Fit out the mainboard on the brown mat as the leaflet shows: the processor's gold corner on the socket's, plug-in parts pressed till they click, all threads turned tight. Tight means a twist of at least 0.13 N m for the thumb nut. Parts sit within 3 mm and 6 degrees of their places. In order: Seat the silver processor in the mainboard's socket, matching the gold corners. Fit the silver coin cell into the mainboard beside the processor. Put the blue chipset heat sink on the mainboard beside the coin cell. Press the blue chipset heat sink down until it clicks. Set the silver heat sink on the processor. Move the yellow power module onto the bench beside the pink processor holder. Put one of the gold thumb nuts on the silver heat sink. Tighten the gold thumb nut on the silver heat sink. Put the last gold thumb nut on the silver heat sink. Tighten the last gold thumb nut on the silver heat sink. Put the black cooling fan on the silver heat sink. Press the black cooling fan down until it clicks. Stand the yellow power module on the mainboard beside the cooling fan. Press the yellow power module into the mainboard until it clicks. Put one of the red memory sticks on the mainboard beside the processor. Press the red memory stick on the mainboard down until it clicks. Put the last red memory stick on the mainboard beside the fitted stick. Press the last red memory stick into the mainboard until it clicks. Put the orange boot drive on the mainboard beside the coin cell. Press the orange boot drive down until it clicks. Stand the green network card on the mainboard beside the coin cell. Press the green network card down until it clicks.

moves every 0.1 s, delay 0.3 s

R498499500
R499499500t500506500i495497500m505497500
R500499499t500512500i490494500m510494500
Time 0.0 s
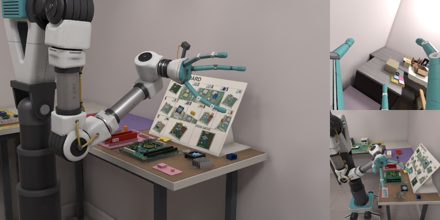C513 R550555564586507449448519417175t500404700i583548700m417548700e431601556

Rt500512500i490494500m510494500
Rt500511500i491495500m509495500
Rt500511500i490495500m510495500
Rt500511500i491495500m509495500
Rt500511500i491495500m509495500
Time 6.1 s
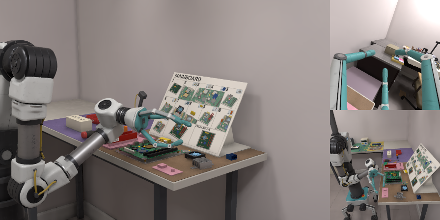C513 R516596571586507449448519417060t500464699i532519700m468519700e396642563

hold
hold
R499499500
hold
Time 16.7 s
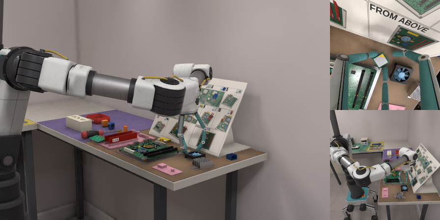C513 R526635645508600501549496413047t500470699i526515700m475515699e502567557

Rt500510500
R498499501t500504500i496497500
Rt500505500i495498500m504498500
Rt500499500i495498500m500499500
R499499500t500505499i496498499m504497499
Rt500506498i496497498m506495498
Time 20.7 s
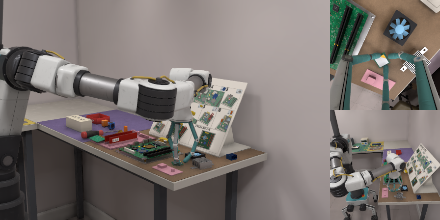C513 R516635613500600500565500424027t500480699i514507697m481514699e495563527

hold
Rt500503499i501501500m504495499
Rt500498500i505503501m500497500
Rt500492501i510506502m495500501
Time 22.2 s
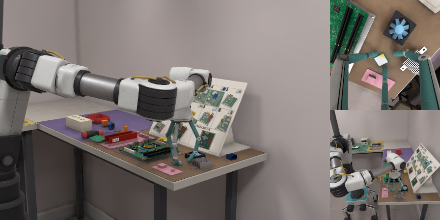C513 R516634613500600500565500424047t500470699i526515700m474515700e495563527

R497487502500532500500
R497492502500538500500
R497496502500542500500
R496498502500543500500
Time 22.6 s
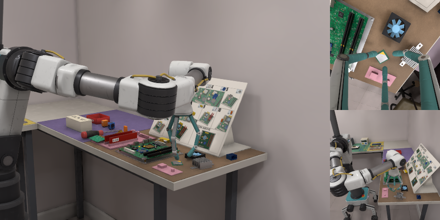C513 R516629613500600500557500418047t500470699i526515700m474515700e496561527

R496499502500544500500
R496499502500544500500
R497499502500544500500
R497499503500544500500
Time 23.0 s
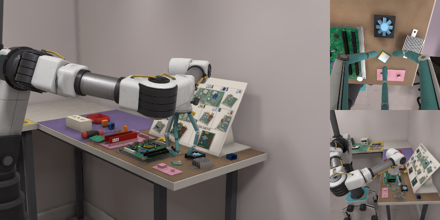C513 R515627614500600500517500402047t500470699i526515700m474515700e496561527

R497498503500544500500
R496498502500544500500
R496498502499544500500e501499501
R496499502499544500500
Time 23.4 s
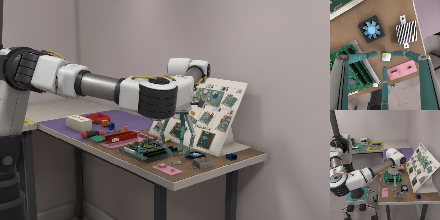C513 R515627615500600500470500405047t500470699i526515700m474515700e496562528

R497499502500544500500
R497499502500545500500
R497498502500545500500
R496498502500544500500
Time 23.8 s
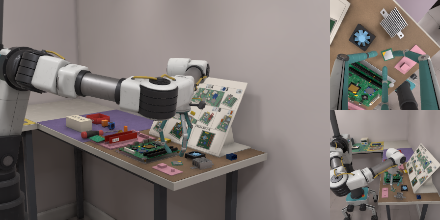C513 R514627615500600500429500429047t500470699i526515700m474515700e496562529

R496499503500544500500
R496499502500544500500
R497499502500543500500
R497499502500540500500
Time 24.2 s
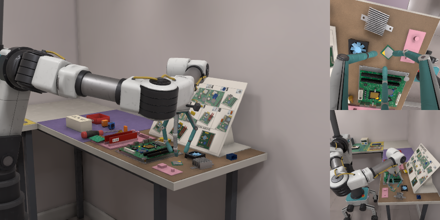C513 R513627616500600500404500471047t500470699i526515700m474515700e496563529

R498502502500532500500
R498505501500523500500
R498506500
hold
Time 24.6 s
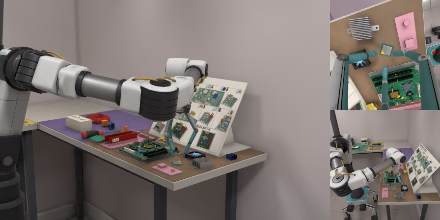C513 R513627617500600500401500517047t500470699i526515700m474515700e496564530

hold
R499499500500501500500
hold
hold
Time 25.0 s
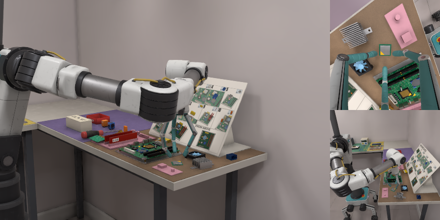C513 R512629617499600500407499536047t500470699i526515700m474515700e496565530

hold
R498500501
R498503501500500499500
R498505501
R498506501
R498506501
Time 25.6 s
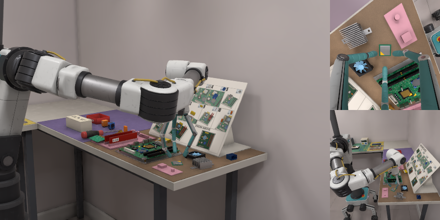C513 R512629617499600500407499537047t500470699i526515700m474515700e496565530

R498506501
R498506500
R498506500
R499506500
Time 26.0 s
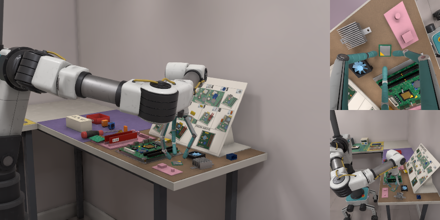C513 R512631617500600500407500537047t500470699i526515700m474515700e496565530

R499506500
R499506500
R499506500
hold
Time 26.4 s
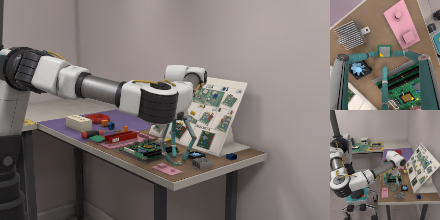C513 R512634617500600500407500537047t500470699i526515700m474515700e496566530

R499499500
hold
Rm500501500
hold
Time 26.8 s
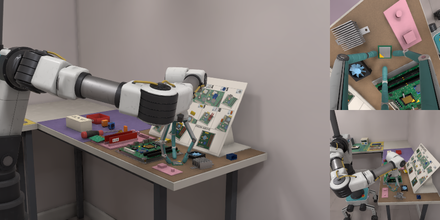C513 R512635617500600500407500537047t500470699i526515699m474514699e496566530

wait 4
Rt500502500i498499500m502499500
Rt500504500i496498500m504498500
Rt500504500
Rt500504500i496498500m504498500
Rt500504500i496498500m504498500
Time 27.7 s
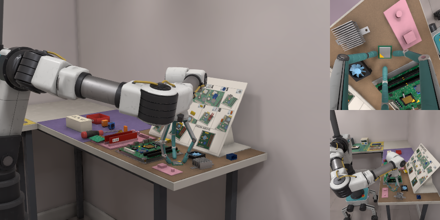C513 R512635617500600500407500537046t500471699i526515699m475515699e496566530

Rt500504500i496498500m504498500
Rt500499500i500499500m500499500
Rt500504499i494496499m505497499
Rt500506499i493495498m506496498
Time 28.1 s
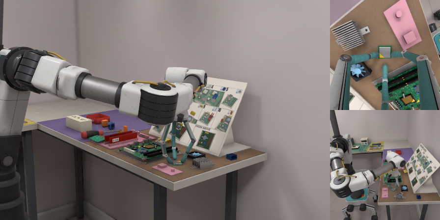C513 R512635617500600500407500537035t500477699i521512699m480512699e496566530

hold
Rt500505499
hold
hold
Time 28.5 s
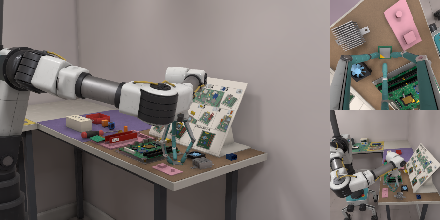C513 R512635617500600500407500537029t500478699i520513699m485508698e496566530

R498489500
R498479501
R496469503500495499500
R493466506500489500500
R488473512499478500500
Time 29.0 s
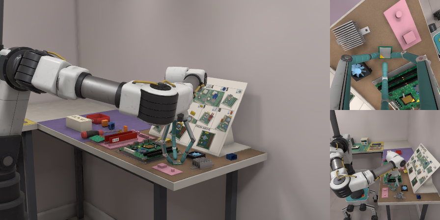C513 R512634617500600500407500537028t500478699i519513699m487507697e496566530

R485483517499469500500
R481492520499463500500
R480497522500460500500
R479498522500459500500
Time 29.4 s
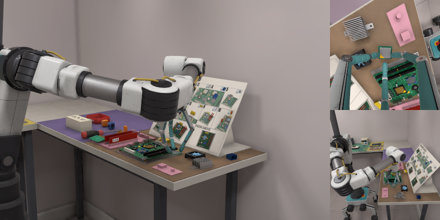C513 R510625619500600500403500523028t500478699i519513699m487507697e497564532

R480499522500458500500
R480499522500458500500
R480499522500458500500
R480498522501459500500
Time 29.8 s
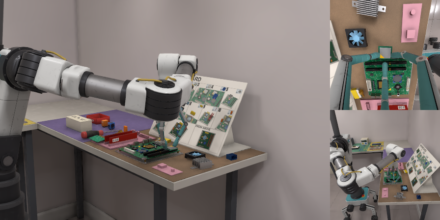C513 R504624626500600500402500480028t500478699i519513699m487507697e499565538

R479498523501459500500
R479498523500459500500
R479499523500458500500e504500522
R480499522500458500500
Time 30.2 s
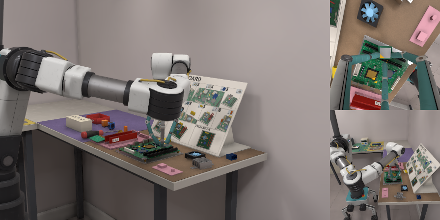C513 R499624633500600500421500439028t500478699i519513699m487507697e500567545

R480499522500458500500
R479498522500458500500
R479499522500459500500
R480499521501460500500
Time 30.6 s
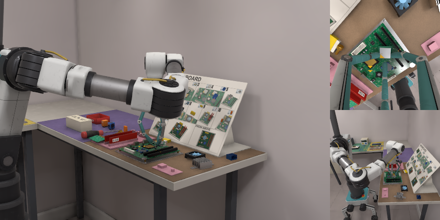C513 R493624640500600500456500410028t500478699i519513699m487507697e502567552

R482502519501464500500
R487508514500474500500
R492513509500485500500
R496512504500493500500
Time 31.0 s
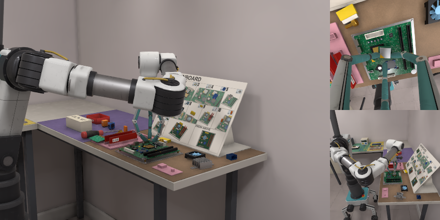C513 R486624647500600500499500400028t500478699i519513699m487507697e502567560

hold
hold
hold
hold
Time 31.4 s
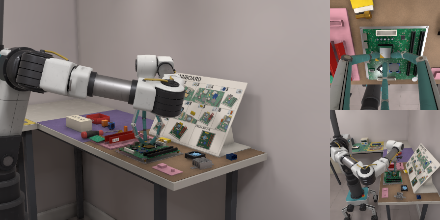C513 R484628650500600500517500401028t500478699i519513699m487507697e502569564

R499500499
R499501499500499500500
R498503498500498500500
R498505499
R498506499
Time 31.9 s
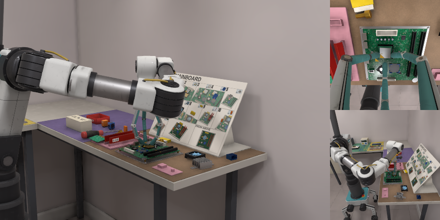C513 R484628650500600500517500402028t500478699i519513699m487507697e502569564

R499506500
R499506500
R499504500
R499499500
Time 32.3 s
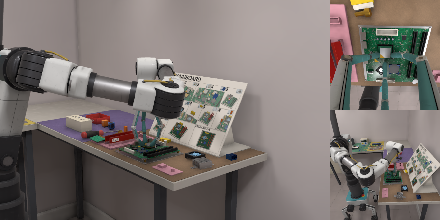C513 R484630649500600500519500402028t500478699i519513699m487507697e502570563

hold
hold
hold
hold
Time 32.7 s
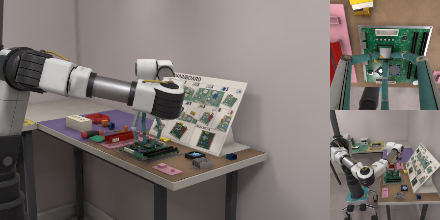C513 R484631649500600500519500402028t500478699i519513699m487507697e502570563

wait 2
Rt500503499i496495499m499501501
Rt500499499i500498499m495503501
Rt500495500i504500500m490506502
Rt500494501i505501501m490506502
Rt500495501i505502501m494504501
Ri504502501
Ri504502501
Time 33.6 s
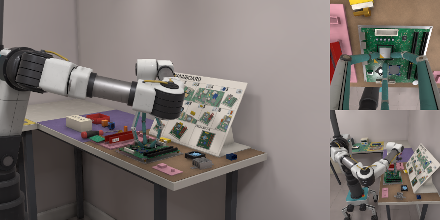C513 R484631649500600500519500402033t500476699i520513699m482510699e502570563

hold
Ri503501500
Ri503501500
hold
Ri499500500
hold
R498492499
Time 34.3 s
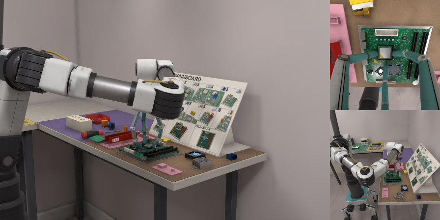C513 R484631649500600500519500402045t500471700i526515700m476514700e502570563

R498482499500499499500
R498476489500495499500
R498477473500488500500t500501500m500499500
R498484452499481500500t500506500i495497500m505497500
R498490436499475500500t500512500i490494500m509494500
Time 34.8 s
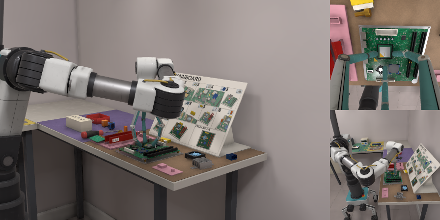C513 R484628649500600500520500402044t500471700i525515699m476514700e502570563

R497495429499472500500t500503499i495497499m505497499
R497497430500472500500t500506498i492496498m508496498
R497500442500477500500t500503500i497499500m502499500
R498504459500483500500t500503500i497498500m503499500
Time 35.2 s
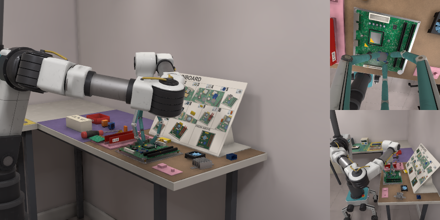C513 R484624634501600500539500408028t500480700i518511700m482510700e502566551

R498506476499490500500t500503500i496497499m505497499
Rt500500501i500499500m501500500
Rt500504499i496497499m504497499
Rt500499501i502502502m497502502
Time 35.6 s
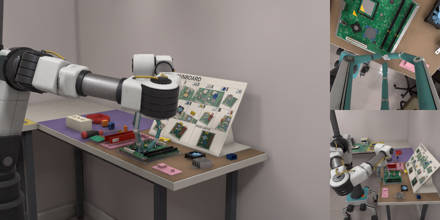C513 R484624617501600501560500420020t500483699i514508699m486508699e497562531

hold
Ri503502501
hold
R498500500m499500500
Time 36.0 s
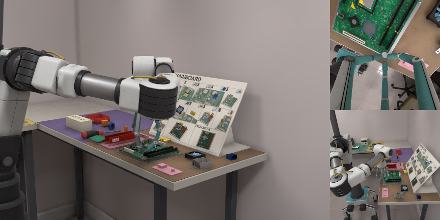C513 R484625615501600500562500422017t500485699i512507699m488507699e496562528

R498502500
R499505500500499500500
R499506500
R499507500
R499507500
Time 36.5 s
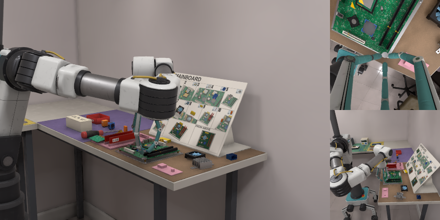C513 R484626615501600500562500422021t500483700i514508699m485508700e496562528

R499507501
R499506501
R499506501
R498506500
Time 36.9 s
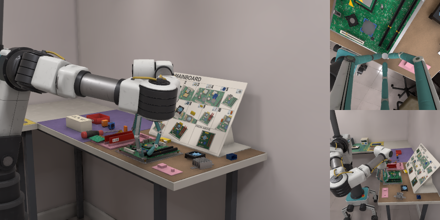C513 R484628615500600500563500422021t500483700i514508699m485508700e496563528

R498507500
R498507500
R499505500
R499499500
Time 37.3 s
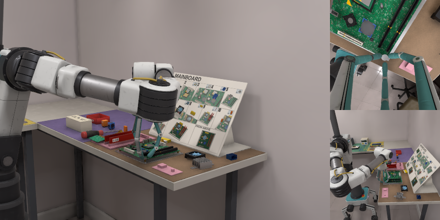C513 R484631615500600500563500422021t500483700i514508699m485508700e496564528

Rt500499500
hold
Rt500499500
hold
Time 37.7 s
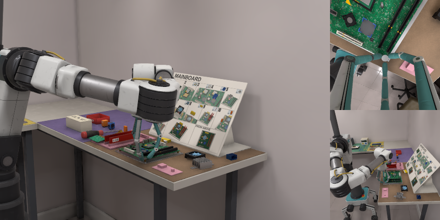C513 R484632615500600500563500422021t500484699i514509699m485508700e496564527

hold
Rm502499499
Rt500504500i496498500m505497499
Rm505497500
Rt500505500i496498500
Rt500501500i499499500m501500500
Rt500504498i494497497m506497497
Rt500506498i491495497m509495496
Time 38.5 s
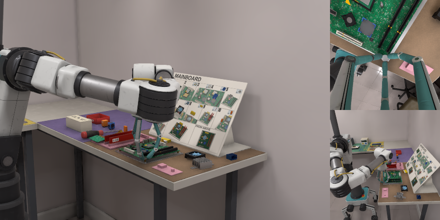C513 R484632615500600500563500422015t500486699i512507699m489506699e496564527

Rt500506498
Rt500505499i492496498m508496498
Ri492495497m508495497
hold
hold
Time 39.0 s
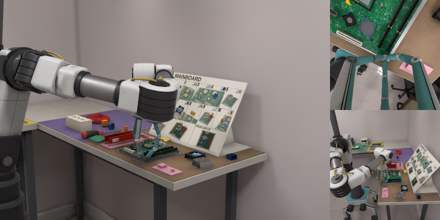C513 R484631615500600500563500422008t500489698i509505698m492505698e496564527

R498489501
R497479503500498500500
R493476517500489500500
R488480532500478500500
R483488548500467500500
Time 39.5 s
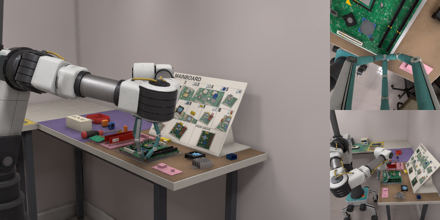C513 R484630615500600500563500422007t500489699i509505698m492504698e496564528

R480495557500461500500
R478498560500458500500
R479500557500460500500
R483505544500469500500
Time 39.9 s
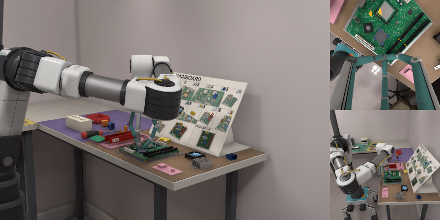C513 R480625625500600500580500440007t500489699i509505698m492504698e499565537

R488510529500479500500
R493510515
R497506506501495500500
hold
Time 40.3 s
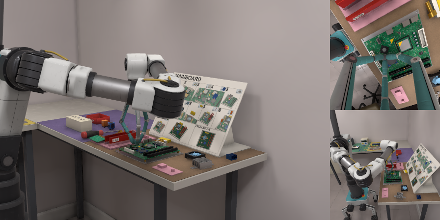C513 R475626642500600499597500476007t500489699i509505698m492504698e502568558

hold
R498499500
hold
hold
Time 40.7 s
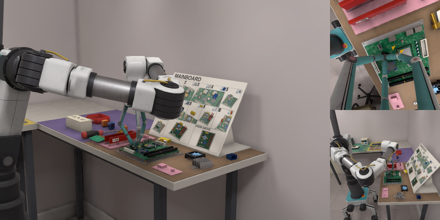C513 R474628644500600500598500482007t500489699i509505698m492504698e502570561

R499502501
R499505501499499499500
R499508501
R499508501
R499508500
R498508500
